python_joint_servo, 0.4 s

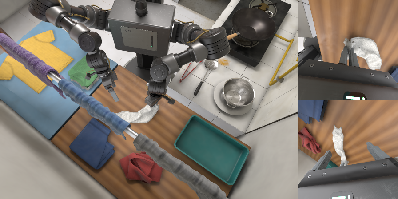R joints 142 17 -119 114 -41 20 74, 498 -44 897, 29 32 -90, -79 -45 -41, 110. L joints 137 20 -125 109 -58 34 54, 498 170 840, 4 -3 -100, 85 -52 5, 7. Torso joints 447. Base. Camera 841 224 1751, -37 -9 -93, -22 98 -1
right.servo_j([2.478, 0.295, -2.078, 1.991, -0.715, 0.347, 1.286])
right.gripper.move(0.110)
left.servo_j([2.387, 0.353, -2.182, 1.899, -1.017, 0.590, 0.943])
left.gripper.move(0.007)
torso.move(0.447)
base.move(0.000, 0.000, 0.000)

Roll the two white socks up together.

right.servo_j([2.504, 0.307, -2.084, 2.030, -0.666, 0.289, 0.998])
left.servo_j([2.424, 0.360, -2.168, 1.864, -1.029, 0.628, 0.903])
left.gripper.move(0.006)
